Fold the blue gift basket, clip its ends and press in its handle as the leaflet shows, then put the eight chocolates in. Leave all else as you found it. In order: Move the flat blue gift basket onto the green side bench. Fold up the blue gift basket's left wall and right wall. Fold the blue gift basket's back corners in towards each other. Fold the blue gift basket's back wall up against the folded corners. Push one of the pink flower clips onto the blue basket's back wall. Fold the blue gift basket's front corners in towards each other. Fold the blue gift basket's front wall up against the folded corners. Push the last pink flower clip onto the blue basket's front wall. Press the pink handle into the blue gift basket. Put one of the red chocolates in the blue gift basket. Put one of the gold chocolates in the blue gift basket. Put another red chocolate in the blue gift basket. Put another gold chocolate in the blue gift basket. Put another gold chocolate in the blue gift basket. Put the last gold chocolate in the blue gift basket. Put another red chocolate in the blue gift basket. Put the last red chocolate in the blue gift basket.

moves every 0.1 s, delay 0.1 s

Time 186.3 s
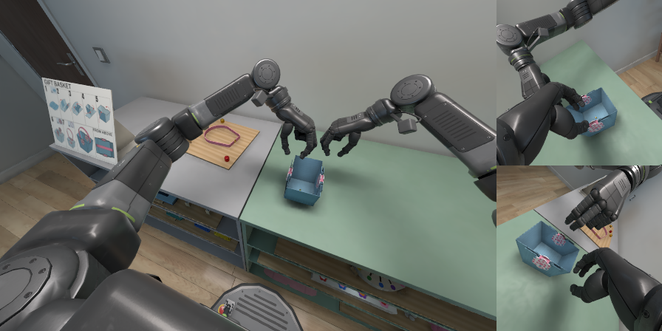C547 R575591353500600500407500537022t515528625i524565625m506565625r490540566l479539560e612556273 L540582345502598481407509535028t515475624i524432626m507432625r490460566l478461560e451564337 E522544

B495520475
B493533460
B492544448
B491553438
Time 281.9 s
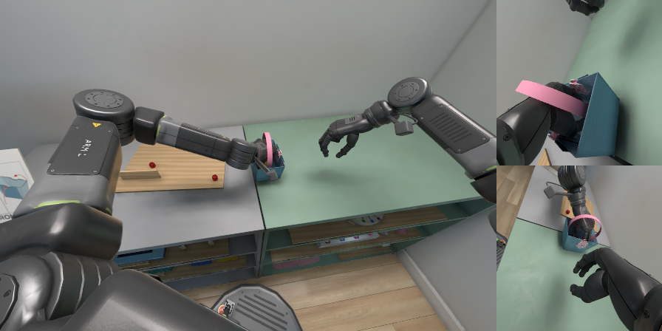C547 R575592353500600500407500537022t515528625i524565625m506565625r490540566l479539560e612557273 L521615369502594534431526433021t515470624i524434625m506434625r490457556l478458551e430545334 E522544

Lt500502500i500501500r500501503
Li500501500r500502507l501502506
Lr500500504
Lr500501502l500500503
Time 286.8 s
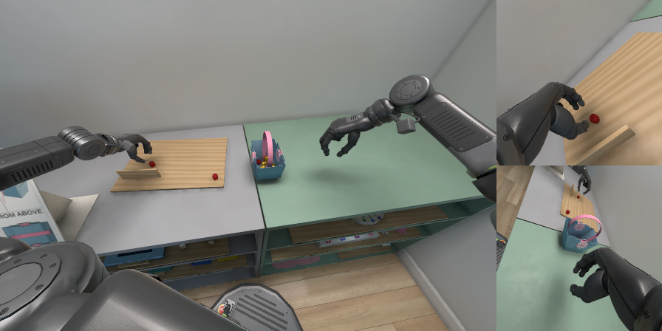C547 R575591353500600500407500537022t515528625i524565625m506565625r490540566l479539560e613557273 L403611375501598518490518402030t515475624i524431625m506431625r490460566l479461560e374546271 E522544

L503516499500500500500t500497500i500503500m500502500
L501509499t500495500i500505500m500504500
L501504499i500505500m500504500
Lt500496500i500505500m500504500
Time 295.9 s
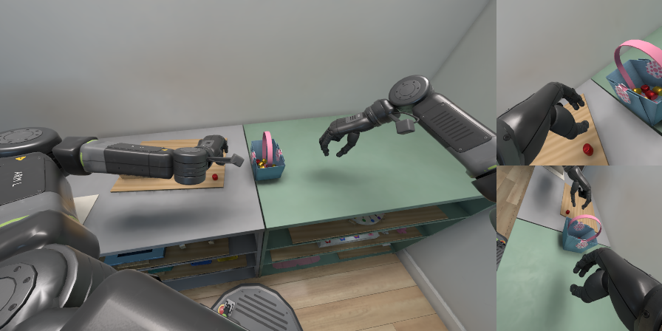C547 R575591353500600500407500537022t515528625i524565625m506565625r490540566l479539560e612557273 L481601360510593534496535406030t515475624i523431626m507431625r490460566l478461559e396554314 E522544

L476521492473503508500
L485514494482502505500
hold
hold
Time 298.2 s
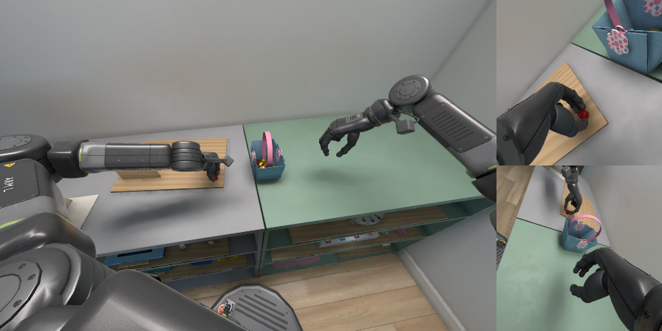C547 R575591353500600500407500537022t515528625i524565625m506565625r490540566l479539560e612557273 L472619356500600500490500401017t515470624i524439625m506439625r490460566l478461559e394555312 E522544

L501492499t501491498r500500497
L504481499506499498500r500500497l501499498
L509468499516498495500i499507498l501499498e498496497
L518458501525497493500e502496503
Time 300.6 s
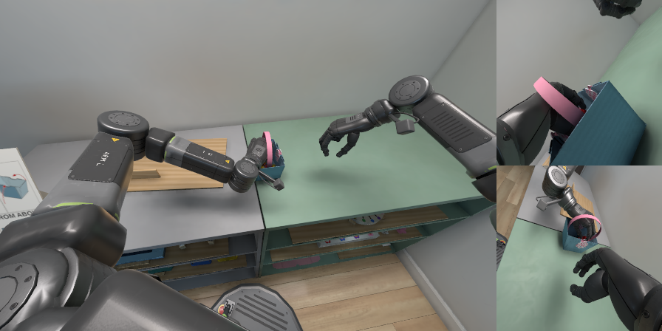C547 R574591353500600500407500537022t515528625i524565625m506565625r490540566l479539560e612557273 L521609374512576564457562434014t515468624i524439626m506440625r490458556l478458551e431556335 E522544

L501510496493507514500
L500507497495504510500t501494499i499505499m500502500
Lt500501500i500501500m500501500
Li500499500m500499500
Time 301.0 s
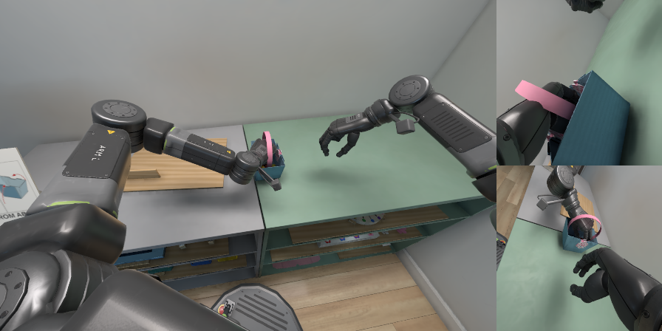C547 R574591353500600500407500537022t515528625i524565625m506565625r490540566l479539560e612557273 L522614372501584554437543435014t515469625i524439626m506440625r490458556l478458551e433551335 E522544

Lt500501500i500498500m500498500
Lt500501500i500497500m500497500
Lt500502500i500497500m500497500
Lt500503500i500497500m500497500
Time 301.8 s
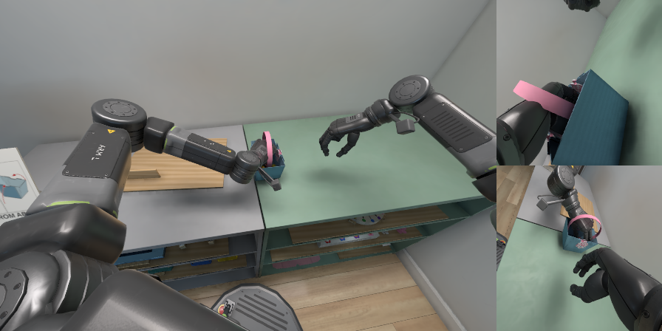C547 R574591353500600500407500537022t515528625i524565625m506565625r490540566l479539560e612557273 L522614372501584554437542435024t514473625i525433626m506435625r490459558l478459552e433551335 E522544

Lr500500502l500500503
Lt500499500r500500502l500500503
hold
Lr500500502
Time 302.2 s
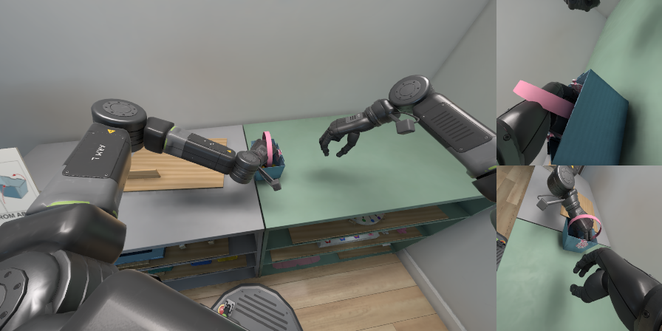C547 R574591353500600500407500537022t515528625i524565625m506565625r490540566l479539560e612557273 L522614372501584554437542435025t515473625i524433625m506434625r490459563l478460558e433551335 E522544

Lr500500502l501500501
hold
L500498499
L500494500502498496500
L500490501505497491500
L499489501507494486500
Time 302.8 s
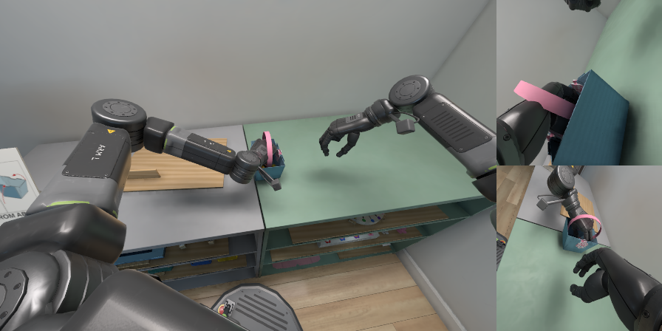C547 R574591353500600500407500537022t515528625i524565625m506565625r490540566l479539560e612557273 L522613372502584554438543435024t515472625i524433625m506434625r490459565l479460559e433551335 E522544

L498488501508491483500e498515499
L498489501508489482500
L497489501509489482500
L494490499510489482500
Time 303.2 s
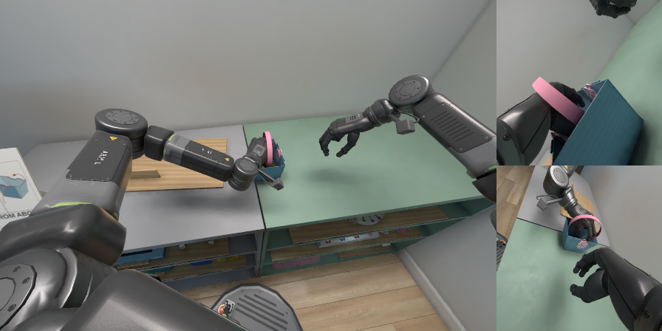C547 R574591353500600500407500537022t515528625i524565625m506565625r490540566l479539560e612557273 L522609373513577563457561434024t515472625i524433625m506434625r490459565l479460559e432557335 E522544

L491490497510488481500
L491486494509488480500e505517499
L491482492508488480500
L492476490508488482500
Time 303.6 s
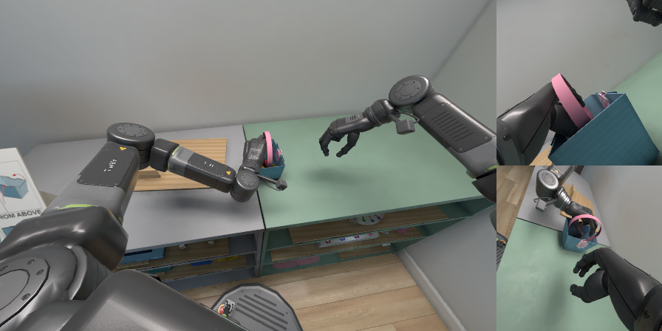C547 R574591353500600500407500537022t515528625i524565625m506565625r490540566l479539560e612557273 L519605374520565573483576437024t515472625i524433625m506434625r490459565l479460559e432565334 E522544

L492472490507488484500
L491470490505492490500e502497502
L488473491501497497500t500503499i500498500m500497500
L482479498495500503500t500508499i500492500m500492500
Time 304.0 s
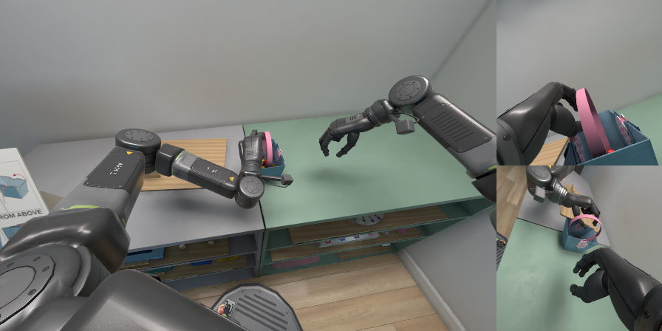C547 R574591353500600500407500537022t515528625i524565625m506565625r490540566l479539560e612557273 L515593370522552582513582445024t515472625i524433625m506434625r490459565l479460559e434568334 E522544

L478485505490502507500t500513500i500488500m500487500
L475488509486502509500
L475488510485503509500
L476488510485503509500e468476486
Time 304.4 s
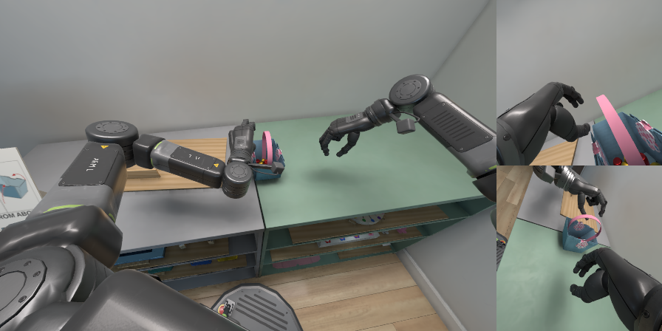C547 R574591353500600500407500537022t515528625i524565625m506565625r490540566l479539560e612556273 L507587371518563576506576435046t515483624i524423625m506422625r490459565l479460559e423560332 E522544

L476489509486503509500e471476485
L478489508487502508500
L479490508487502507500
L481491507488502507500
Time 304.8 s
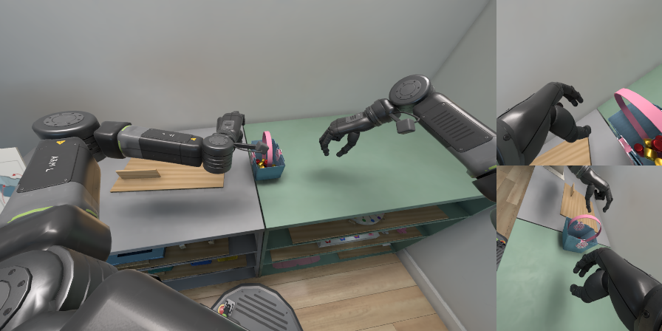C547 R575591353500600500407500537022t515528625i524565625m506565625r490540566l479539560e612556273 L497584375512578561495562422050t515486625i524421625m506420625r490459565l479460559e411551326 E522544

L484492506491502506500
L492495502495501503500
L497497500
hold
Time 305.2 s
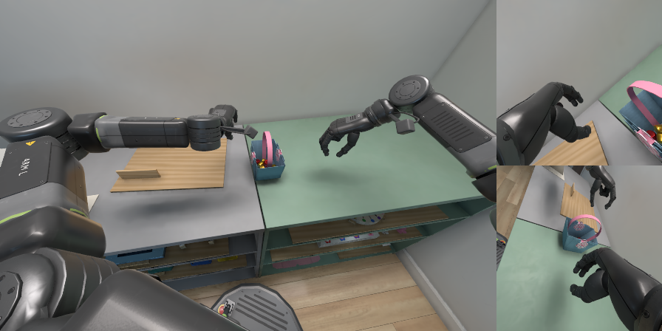C547 R575591353500600500407500537022t515528625i524565625m506565625r490540566l479539560e612557273 L491581377507586550488551414050t515486625i524421625m506420625r490459565l479460559e406548322 E522544

hold
L501499499
hold
hold
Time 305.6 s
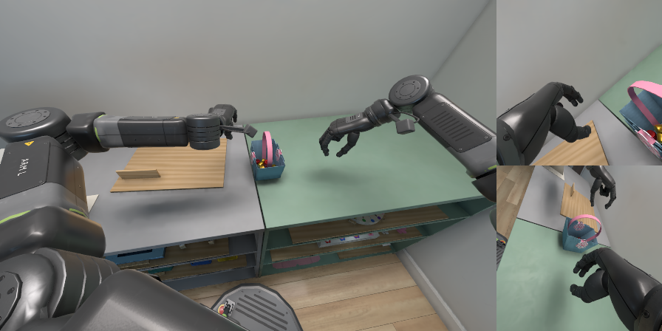C547 R574591353500600500407500537022t515528625i524565625m506565625r490540566l479539560e612557273 L491581377507586550489550414050t515486625i524421625m506420625r490459565l479460559e405548322 E522544

hold
hold
hold
hold
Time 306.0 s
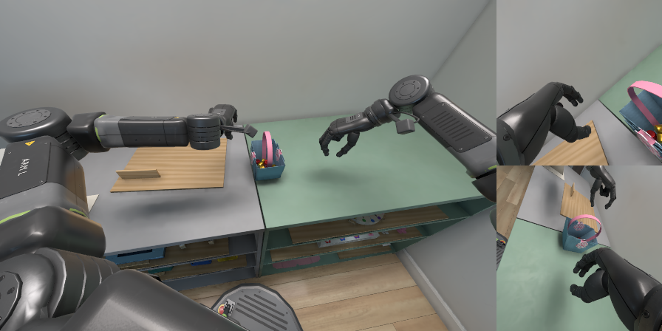C547 R574591353500600500407500537022t515528625i524565625m506565625r490540566l479539560e612557273 L491581377507586550489550414050t515486625i524421625m506420625r490459565l479460559e406548322 E522544

done
